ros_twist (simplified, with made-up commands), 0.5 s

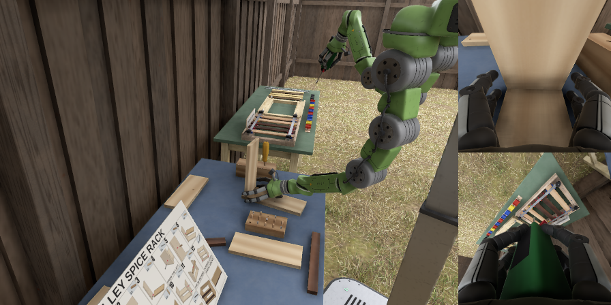R 591 -433 517, 44 -19 -88, 33 94 -4, 18, tips 19 -16 145, 18 18 145, -18 18 145, -18 -18 145. L 567 175 28, 89 23 -38, 25 -97 1, 120, tips 18 68 147, 18 -68 147, -18 -68 147, -18 67 147. Base. Camera -143 1146 790, 60 -67 -43, -74 -67 3

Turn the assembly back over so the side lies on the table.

right_twist: {linear: {x: 0.000, y: 0.000, z: 0.000}, angular: {x: 0.00, y: 0.00, z: 0.00}}
right_gripper: {position: 0.003}
right_thumb: {thumb_x: 0.000, thumb_y: 0.000, thumb_z: 0.000}
right_index: {index_x: 0.000, index_y: 0.000, index_z: 0.000}
right_middle: {middle_x: 0.000, middle_y: 0.000, middle_z: 0.000}
right_ring: {ring_x: 0.000, ring_y: 0.000, ring_z: 0.000}
left_twist: {linear: {x: -0.088, y: -0.017, z: 0.039}, angular: {x: -0.03, y: 0.04, z: 0.10}}
left_gripper: {position: 0.087}
left_thumb: {thumb_x: 0.000, thumb_y: -0.025, thumb_z: 0.000}
left_index: {index_x: 0.000, index_y: 0.036, index_z: 0.001}
left_middle: {middle_x: 0.000, middle_y: 0.036, middle_z: 0.001}
left_ring: {ring_x: 0.000, ring_y: -0.036, ring_z: 0.000}
cmd_vel: {linear: {x: 0.000, y: 0.000}, angular: {z: 0.000}}
